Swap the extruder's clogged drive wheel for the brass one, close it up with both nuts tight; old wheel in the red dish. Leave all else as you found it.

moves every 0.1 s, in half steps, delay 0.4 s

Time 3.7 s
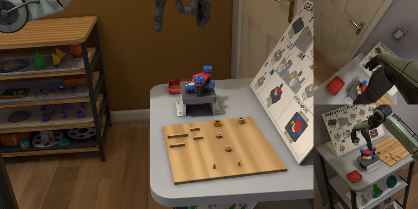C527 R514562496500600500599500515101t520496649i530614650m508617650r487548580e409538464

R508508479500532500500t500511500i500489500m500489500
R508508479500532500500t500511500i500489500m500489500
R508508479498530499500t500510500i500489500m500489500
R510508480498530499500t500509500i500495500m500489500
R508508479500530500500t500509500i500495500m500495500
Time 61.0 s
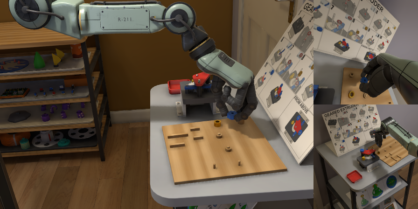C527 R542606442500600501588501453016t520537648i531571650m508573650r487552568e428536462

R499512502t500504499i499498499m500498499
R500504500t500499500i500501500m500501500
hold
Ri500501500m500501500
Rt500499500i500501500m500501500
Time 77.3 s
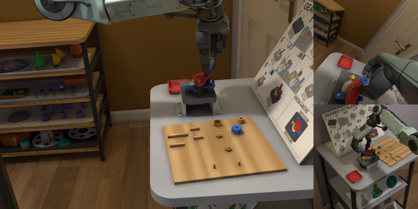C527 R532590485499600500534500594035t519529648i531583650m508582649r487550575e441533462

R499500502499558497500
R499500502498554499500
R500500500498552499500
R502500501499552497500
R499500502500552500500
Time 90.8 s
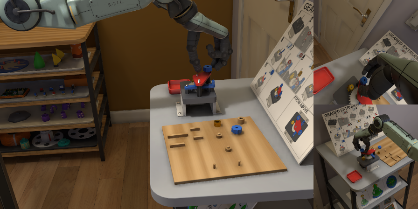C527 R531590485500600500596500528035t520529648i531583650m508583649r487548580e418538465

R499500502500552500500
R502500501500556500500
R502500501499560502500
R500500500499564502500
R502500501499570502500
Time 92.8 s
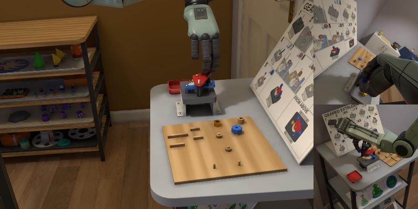C527 R532590486500600500510500400016t520537649i531572650m508573650r487548579e446530481

R499500497501432498500r500501497
R499500497501436498500r500501497
R499500497501438498500
R501500498501442498500r500501497
R501500498501446498500
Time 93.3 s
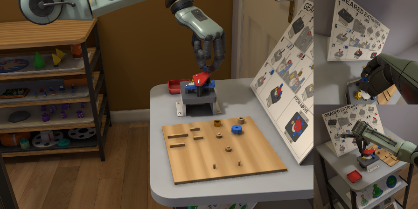C527 R531590486499600500576500435014t520539648i531572650m507573649r487549573e426537471

R501500498500448500500
R501500498500448500500t502536484r500501498
R501500498503446499500
R501500498503446499500
R501500498500446500500
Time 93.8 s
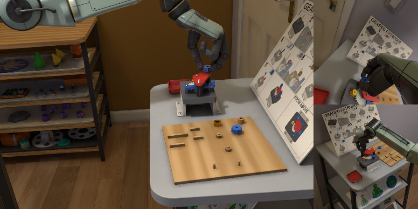C527 R531590486500600500599500487014t520539648i531572650m507572649r487550569e417538466

R503500499500444500500
R503500499500444500500
R503500499502442501500
R503500499502438501500
R503500499500432500500
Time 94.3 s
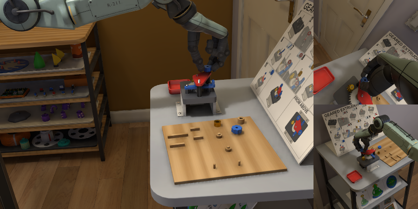C527 R531590486500600500595500533014t520539648i531572650m507573649r487551567e419538465

R503500499499428502500
R503500499501422503500
R503500499501416503500
R503500499500410500500
R502500501500408500500t502535485i496481492r500501500
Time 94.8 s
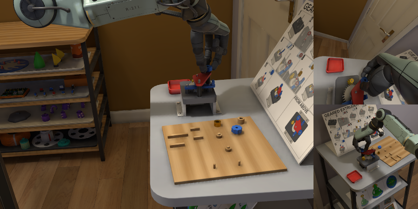C527 R531590485501600500556500583014t520539648i531572650m507573649r487551567e432536463

R502500501499416502500t501520493i498489496m501491496
R502500501499434502500t500502500i500499500m500499500r500499500
R502498501499456502500t500499500i500501500m500501500r500499500
R502498501499480502500
R502500501499510502500t499500499i500500499
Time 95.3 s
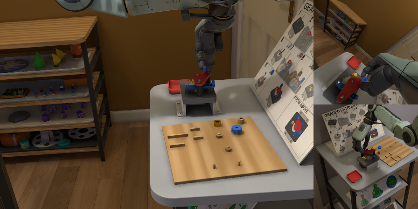C527 R531590485501600500487500599014t520539648i531572650m507573649r487551567e457526462

R500500500500552500500i500501500m500501500
R500500500500580500500t499497500i500504500m500504500
R498500499500588500500t500493500i499508500m500508500r500498505
R497500501501590498500t500492500i499510499m501508500r500499507
R497500501501586498500t500495500i499506500m501504500r500500508
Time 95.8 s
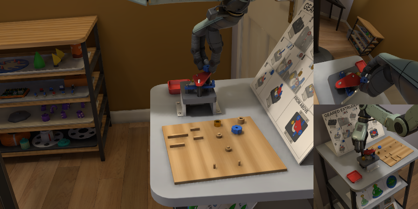C527 R532590485500600500450500587019t520536649i531574650m507574650r487551567e467521463

R498500499501582498500t500499500i500501500r500499507
R500500500501580498500r500499506
R499500502501572498500
R497500501501564498500
R498500499498562499500
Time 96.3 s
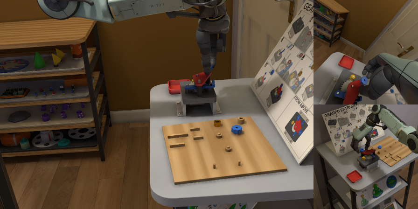C527 R532590485499600499528501596035t519529648i531584649m507583650r487550574e443533462

R500500500498560499500
R501500503499556497500
R499502502499552497500
R500500500498550499500
R500500500500552500500
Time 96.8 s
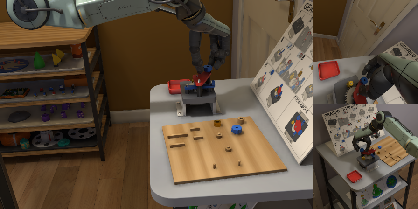C527 R531590485499600500582501557034t519529648i531583650m508582650r487549579e424537464

R501500503500552500500
R499500502498552499500
R500500500498552499500
R500500500500554500500
R501500503500558500500
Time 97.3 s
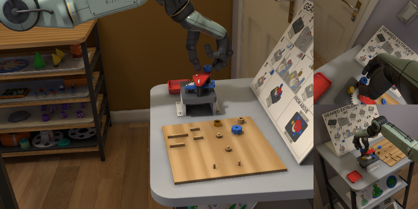C527 R531590485500600501600500509034t519529648i531583650m508582650r487549579e417538466

R501500503499562502500
R502500501499562502500
R500502500499568502500
R499502502499576502500
R501500503499578502500t500502500i500498500m500498500
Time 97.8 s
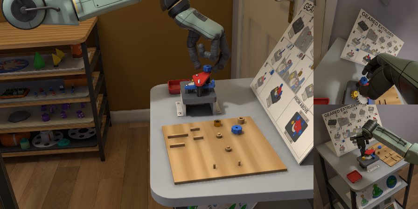C527 R531590486500600501590500457034t519529648i531583650m508582650r487549579e420538468

R502500501499582502500t500504500i500496500m500495500
R502500501499582502500i500496500
R500498500500558504500t500504500i500496500m500495500
R500498500500524504500t500503500i500496500m500495500
R498500499t500503500i500496500m501495500
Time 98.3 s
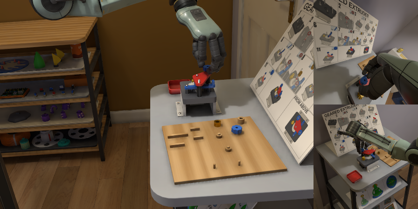C527 R531590486501600501543500410033t519530648i531582650m508582650r487549579e435534476

Rt500503500i500496500m501498500
Rt500501500i500496500m500501499
R500500500500474500500t500499500i500495500
R500502500500436500500t501509498i499496499m499494498r500500499
R497500501500418500500t502523493i498491497m499487496r500500497
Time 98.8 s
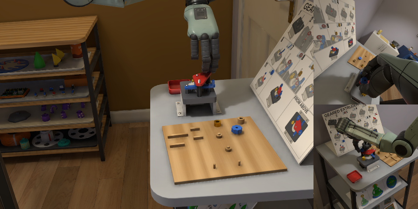C527 R532590486500600500502500400021t519535648i531576650m508575650r487549579e448529482

R496498500501416498500t504535487i497485494m499482493r500500496
R498500499501418498500t503535486i497483493m499482492
R498500499501426498500i497482493m500482492r500500497
R499500497501432498500m500482492r500500497
R499500497501434498500t501534485r500500497
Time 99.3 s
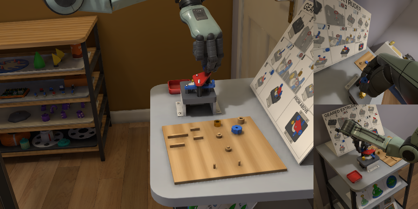C527 R532590486499600500540500408017t521537648i531573650m508574649r487549578e437534477

R498500499501438498500r500501497
R499500497501444498500t500535485r500501497
R499500497501446498500
R499500497501446498500r500501497
R501500498500448500500
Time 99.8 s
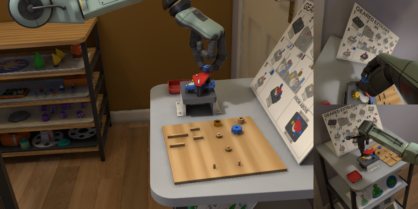C527 R532590486499600500590501456015t522538648i531572650m508572650r487549573e421537468

R501500498500448500500
R501500498502446501500r500501499
R501500498502446501500
R501500498501444498500
R501500498500442500500
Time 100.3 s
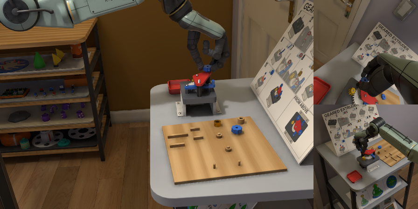C527 R531590486500600499600500507014t521539648i531572650m508573650r487550569e417538466

R501500498502442501500
R502500496502438501500t499534485m499481491
R503500499502432501500
R503500499499428502500
R504500497499422502500
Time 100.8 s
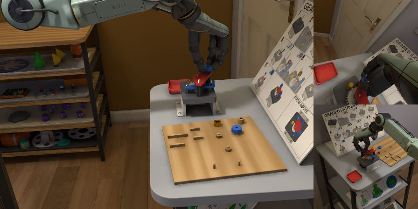C527 R531590486500600499582500557014t521539648i531572650m508573650r487551568e423537465

R504500497501416503500
R504500497501412503500
R504500500499408502500i498484494
R504500500500416500500t500520493i499491497m499489495
R504500500501432503500t500502500i499499500m500499500
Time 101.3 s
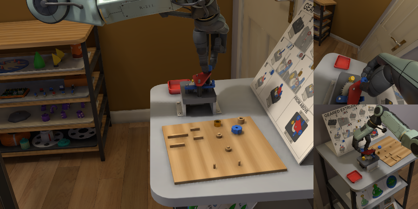C527 R531590485501600499530500595014t520538648i531571649m508573650r487551568e441533462

R502498501499454502500t500499500i499501500m500501500
R502498501499480502500i499501500
R502500501499512502500t499500499
R500500500500552500500t499500500i500501500m500501500
R498500499501580498500t499496500i499504500m500504500
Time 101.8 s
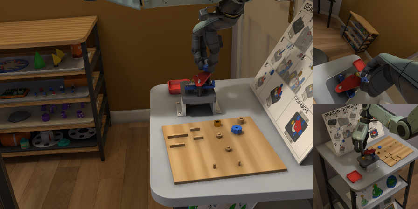C527 R531590485500600500454500589016t520538648i532572650m508573650r487551568e465522463

R498500499501588498500t499492500i499509499m500509499r500498505
R500500500500588500500t499493500i499509499m500508500r500497508
R500500500500586500500t500497500i500505500m500504500r500497508
R498500499501584498500r500499506
R497500501501580498500r500500504
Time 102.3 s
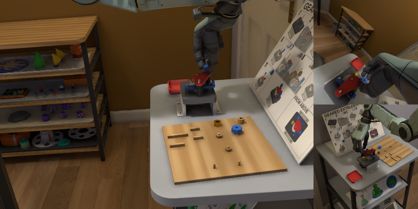C527 R532590485500600500478500598021t520535648i531576650m508576650r487551568e458526462

R497500501501572498500
R499500502499564497500r500500502
R499502502499562497500
R500502500499560497500
R500500500500556500500
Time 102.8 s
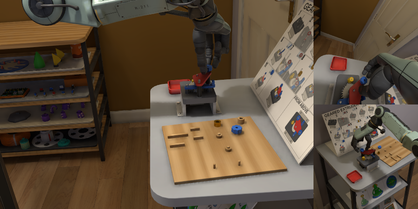C527 R532590485499600500556501583034t519529648i530583650m508583650r487548578e434535463

R499500502500554500500
R499500502498552499500
R497502501498552499500
R500500500498552499500
R502500501498552499500
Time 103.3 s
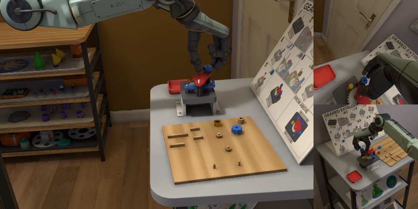C527 R531590485499600501593500538034t519529648i530583650m508583650r487548580e420538465

R502500501500552500500
R499500502500554500500
R499500502500558500500
R500500500500562500500
R502500501499564502500
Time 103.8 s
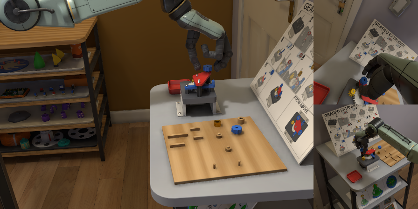C527 R531590485500600500599500487034t519529648i530583650m508583650r487548580e417538466

R501502503499568502500
R502500501499574502500
R502500501499578502500t500502500i500498500m500497500
R501500503499582502500t500504500i500495500m500495500
R499500502500582504500t500504500m500495500
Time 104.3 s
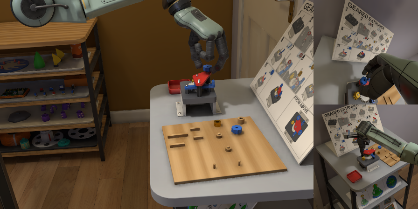C527 R531590485501600501576500435034t519529648i530583650m508583650r487548580e425537470

R500500500500556504500t500504500i500495500m500495500
R501498498499522502500t500504500i500495500m500495500
R498500499501504503500i500495500m500495500
Rt500503500i500495500m500495500
R500500500499496502500t500498500i500495500m500500499
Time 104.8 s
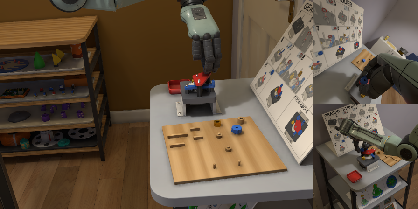C527 R532590486501600500511500401027t520533648i530579650m508578650r487548580e445531480

R499500502500470500500t500510497i500495498m500495497r500500499
R499502502502436501500t502525492i498490496m499489495r500500497
R497500501500420500500t504536486i497484493m499482492r500500496
R498498499501418498500i497483493
R498500499501418498500i497482493m499482492r500500496
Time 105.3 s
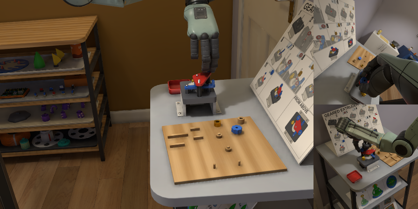C527 R532590485500600500501500400019t520535649i530574650m508574651r487548580e448529482

R498498499501424498500t501534486
R499498497501432498500r500500497
R499500497501436498500i498482493r500501497
R498500499501438498500
R499498497501442498500m501484492r500501497
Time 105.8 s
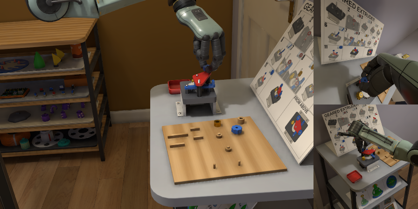C527 R532590486499600500566501425015t522539648i530572649m507572649r487548575e429536473

R499498497501446498500
R499500497501448498500r500501497
R501500498501448498500
R500498500501448498500
R501500498500448500500t500534486i497483494r500502499
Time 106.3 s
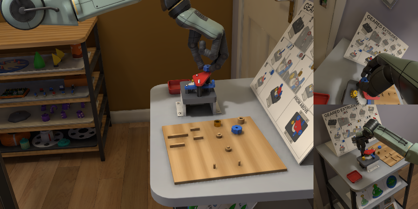C527 R531590486499600500597501477014t522538648i531572649m507572649r487549571e418538467

R501500498502448501500
R501498498502448501500
R501500498500444500500
R501500498500440500500
R501500498502440501500
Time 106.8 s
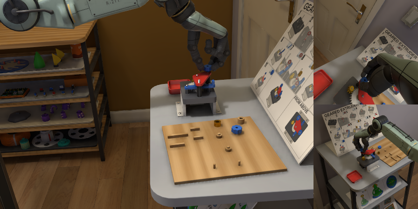C527 R531590486500600499596500527014t521538648i532571649m508572649r487551568e418538465

R501500498502436501500
R501500498502428501500
R503500499499424502500t501529489i496487495m499485493
R503500499499430502500t500513496i498495498m500493497
R503500499501444503500t500499500i501500500m500500501
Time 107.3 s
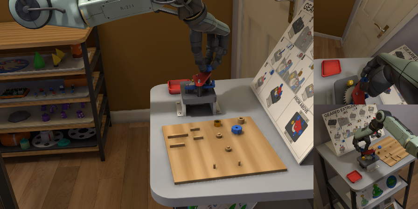C527 R531590485500600500568500573014t520538648i532571650m508573649r487552567e428536464

R503500499501466503500i501500500m500501500
R501498498499490502500i501500500
R498500499500528500500t499500500i499500500m500501500
R498500499500566500500t499499500i499501500m500502500
R498498499500578500500t499495499i499507499m500506499r500499502
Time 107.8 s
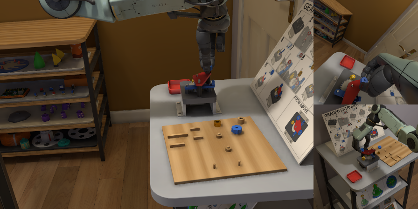C527 R532590485501600500510500599016t521537648i532572650m509573650r487552567e448531461

R499500502500576500500t499492500i499511499m500509499r500497507
R499502502500572500500t499495500i499510499r500497508
R500502500499566497500i499504501m500503501r500498508
R500500500499562497500r500499506
R499500502500560500500t500503500i500499500r500500505
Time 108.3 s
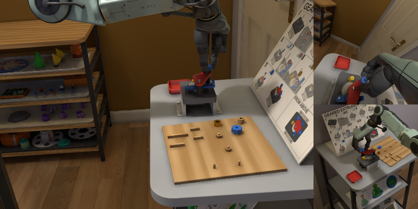C527 R531589485500600500543500590022t520535648i532575650m509577650r487552567e438534462

R499500502500556500500t500505500i500497500m500495500
R499500502498554499500i500494500m500494500r500500501
R500500500498552499500t500504500i500496500
R500500500499534497500t500503500i500495500m500494500
R499500502499512497500t500503500i500495500m500494500
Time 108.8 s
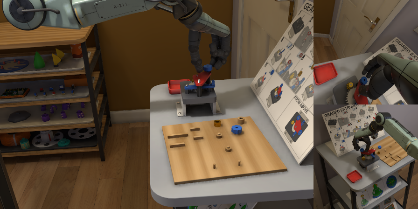C527 R532589485499600501589500546034t519530648i531583650m509583650r487548579e422537465

Rt500498500i500495500m500494500
R500500500i500494500m500499499
Ri500497500
R500502500499482502500t501511497i499495498m499494497r500500499
R498502499499458502500t502522494i498491496m499488496r500500496
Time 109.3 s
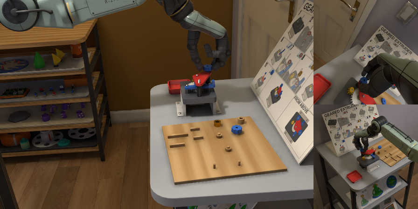C527 R532589485500600500599500512022t519535648i531578650m509576650r487548580e417538465

R498500499500448500500t502524493i498489496m499487496
R498498499500446500500t501519495i498491497m500490496r500500496
R500500500502444501500t500516495r500500497
R500500500502442501500t500515496i498492497r500500497
R500500500500438500500t500515496m499491497r500500497
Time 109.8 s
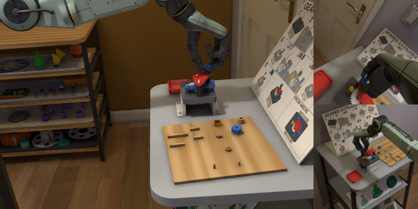C527 R532590485500600500596500527017t520537648i531573650m508572649r487548578e418538465

R500500500499432502500t500514496i499493498m499492497r500501497
R499500497499426502500r500501497
R501500498501422503500t499514496r500501497
R501500498501416503500r500501497
R501500498499412502500
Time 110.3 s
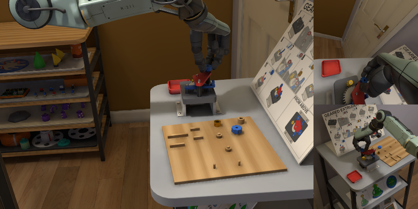C527 R532590485501600500567500574016t520537648i530573649m508572650r487549573e429536464

R501500498499412502500r500502499
R501500498499422502500t499513497r499502499
R500500500499456502500
R500500500499486502500
hold
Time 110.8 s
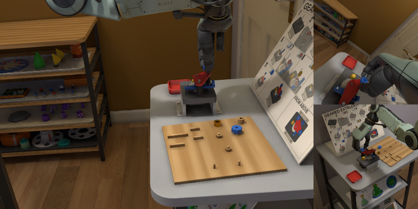C527 R532590485501600500496500600016t520537648i531573650m508572650r487550568e452529461

Rt498510497i499495498m500494497
R501498498t498508498i499496499
R501488498
R502480496t499509497
R503476490500504500500t499511497i499495498m500492497
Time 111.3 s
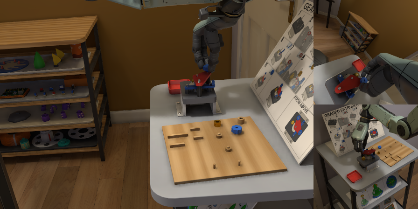C527 R532589485500600500460500591016t520537649i531573650m508572650r486552567e464523462

R504484478500512500500i499495498
R508506455500522500500t502505499
R515522438500528500500t503505498i500497499m500496499
R518526431500532500500t501491503i501506502m500505503r501498503
R518528426498536499500t500493503i501503502m500502503r501496513
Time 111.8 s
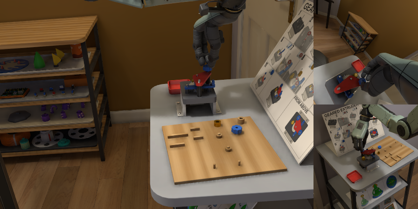C527 R532586485500600500461500592008t518544646i530570649m508573650r486552567e463523462

R518528426498536499500t499495503i501501502m500499502r501497512
R516528426498536499500t500502501
R514522444499528497500t500504501i500495500m500495500
R505510476t500504500i500495500
R501502498498502499500t500505500i500495500
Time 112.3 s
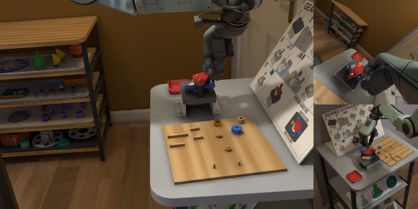C527 R536591468499600500487500599008t520543647i530571649m508568649r487550571e462523454

Rt500505500i500495500
Rt500505499i499498499m500497499r500500499
Rt501510496i499495498m500495497r500500496
Rt501515494i498493497m500493496
Rt501510496i499495498m500495497
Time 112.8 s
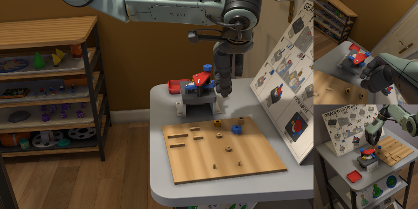C527 R539596457500600500507500600000t520547649i531565650m508562650r487549580e461523449

R498498504500508500500t500504498i499500499m500500499
R497496510500518500500t500491501i501510501m500511501r500500502
R496494513500526500500t500481501i502516501m500519501r500500504
R494492517500532500500t499479502i502516501m501519501
R495490520500536500500i500512500m500512500
